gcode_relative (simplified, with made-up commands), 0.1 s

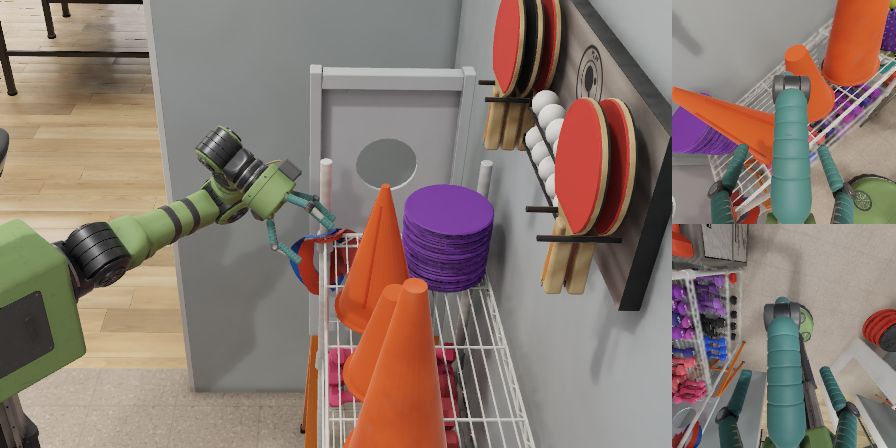R 507 -213 63, 0 0 -100, 0 -100 0, 102. L 376 472 222, 78 30 -54, 39 -92 6, 102. Camera 1144 -315 1031, -56 60 -58, 72 69 2

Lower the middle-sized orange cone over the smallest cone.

T2 G91 G1 X-2.3 Y16.8 Z0.6 A0.1 B-3.8 C0.4 S102.0
